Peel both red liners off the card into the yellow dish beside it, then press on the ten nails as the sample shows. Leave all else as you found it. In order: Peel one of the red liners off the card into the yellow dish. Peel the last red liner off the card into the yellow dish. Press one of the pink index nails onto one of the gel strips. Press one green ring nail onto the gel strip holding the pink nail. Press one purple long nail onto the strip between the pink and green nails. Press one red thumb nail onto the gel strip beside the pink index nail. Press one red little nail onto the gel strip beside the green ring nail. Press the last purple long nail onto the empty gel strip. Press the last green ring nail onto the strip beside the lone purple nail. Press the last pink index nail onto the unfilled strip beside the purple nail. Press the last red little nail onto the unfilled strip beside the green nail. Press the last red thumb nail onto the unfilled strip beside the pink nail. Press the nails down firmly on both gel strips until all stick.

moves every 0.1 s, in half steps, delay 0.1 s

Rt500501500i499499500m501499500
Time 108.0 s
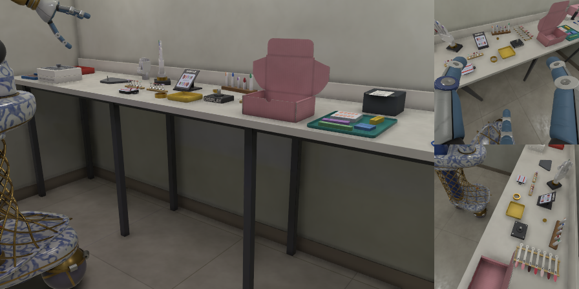C518 R371509647577552537515542410142t500418647i571541647m429541647e250455654

Rt500503500i494497501m506497501
Rt500522506i478487506m522487506
Rt500533507i478487505m522487505
Rt500533506i478487504m522487504
Rt500533501i478487501m522487501
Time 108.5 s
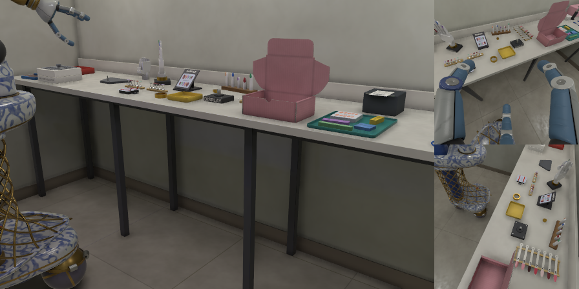C518 R371509647577552537515542410093t500448654i549528652m451528652e250455654

Rt500528498i478487499m522487499
Rt500522496i478487497m522488497
Rt500516494i478488495m522488495
Rt500510495i484491495m516491495
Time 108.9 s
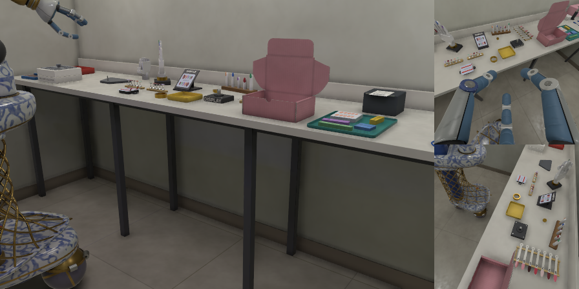C518 R371509647577552537515542410040t500476651i526515651m474515651e250455654

hold
hold
R504508509496494500500t500502499i498499499
R509518521490486502500i499499500m501499500
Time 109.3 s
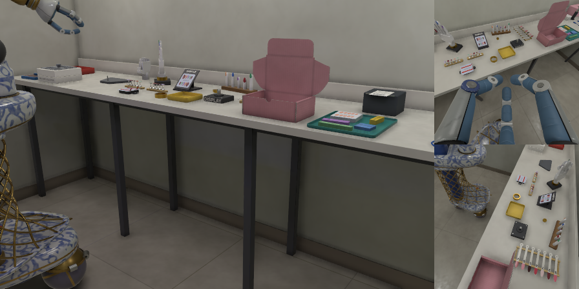C518 R371509647577552537515542410016t500484647i514508647m486508647e251455653

R517528532485478503500
R522536541480472503500
R522538543480468503500
R522538543481468501500
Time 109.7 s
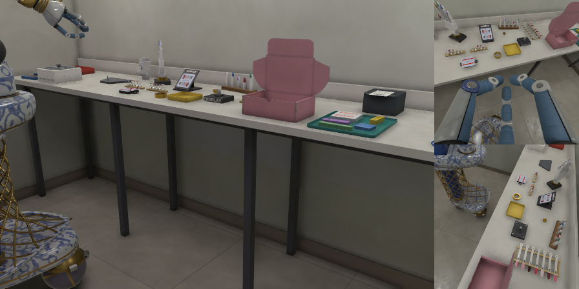C518 R375516655569559543530531410014t500485646i513507647m487507647e260451649

R522538543483468502500
R522538543483468502500
R522540543484466501500
R522538543485466499500
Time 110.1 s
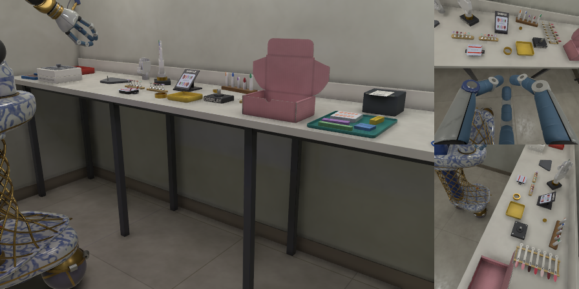C518 R380525666555567551553519418014t500485646i513507647m487507647e273447645

R522538543487466500500
R524538544487466500500
R524538544488466498500
R522540543488464498500
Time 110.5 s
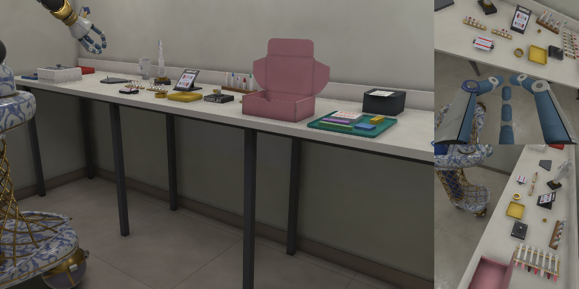C518 R384533674543571555570512430014t500485646i513507647m487507647e289446644

R522540543490464497500
R524540544492464498500
R522538543492464498500
R522538543493464496500
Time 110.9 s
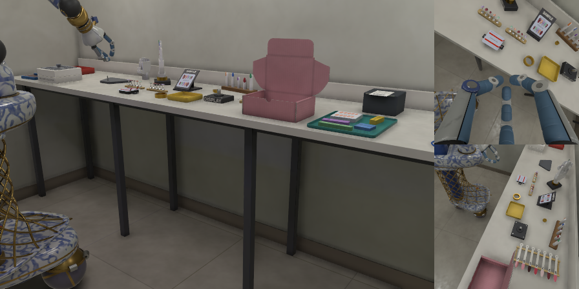C518 R388542684529575560587506450014t500485646i513507647m487507647e305448645

R522538543495464497500
R523540546496464498500
R524540544497464496500e575530503
R522538543499464497500
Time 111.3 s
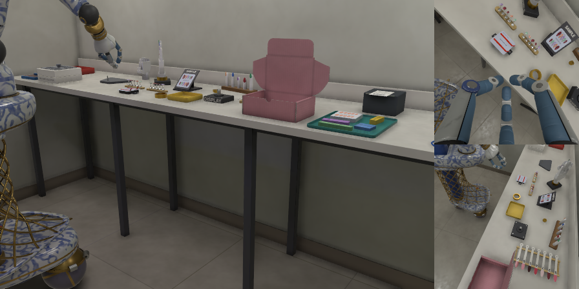C518 R393550693514577562597503475014t500485646i513507647m487507647e321454646

R523538542499464497500
R524540544500464496500
R523540546503464495500
R522540543503464495500
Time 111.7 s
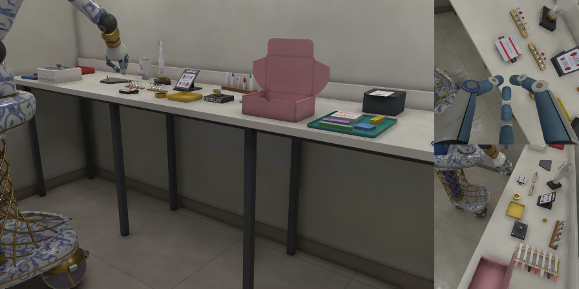C518 R397559703498577564600501502014t500485646i513507647m487507647e336463649

R518542543502468496500
R513544545502476496500
R504542540503488499500
R497536532
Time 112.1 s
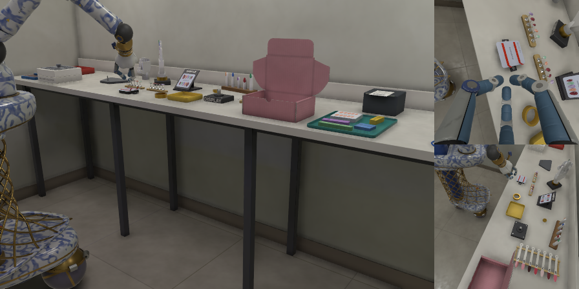C518 R400568712487576563597498523014t500485646i513507647m487507647e347472653

R496526521501500498500
R497516514
R498506508
R498502504
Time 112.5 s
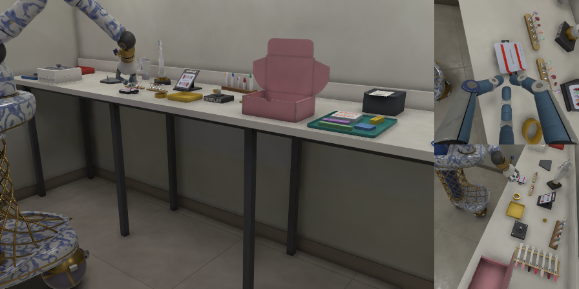C518 R400573717486576564597498523014t500485646i513507647m487507647e348474654

hold
hold
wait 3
R501506507
R501514516
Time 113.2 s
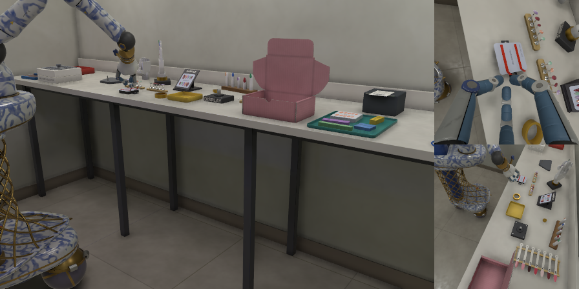C518 R399573717487576564597498523014t500485646i513507647m487507647e349474654

R500520525
R500522525502502501500
R500520522
R498518517
